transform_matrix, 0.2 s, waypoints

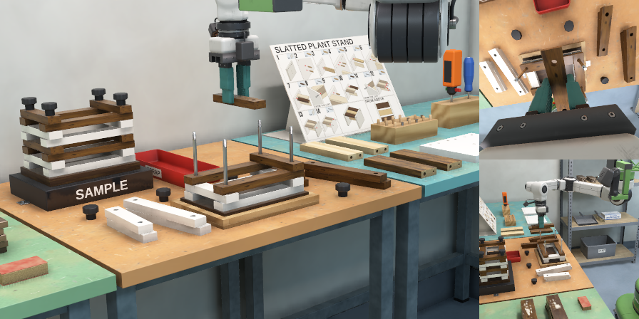R 825 12 1022, 0 0 -100, 11 -99 0, 29. Base. Camera -577 856 1280, 83 -50 -23, -52 -85 -3
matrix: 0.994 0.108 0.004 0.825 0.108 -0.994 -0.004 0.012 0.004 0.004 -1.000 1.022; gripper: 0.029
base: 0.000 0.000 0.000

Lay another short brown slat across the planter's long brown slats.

matrix: 0.993 0.116 -0.004 0.798 0.116 -0.993 -0.002 0.062 -0.004 0.001 -1.000 1.018; gripper: 0.000
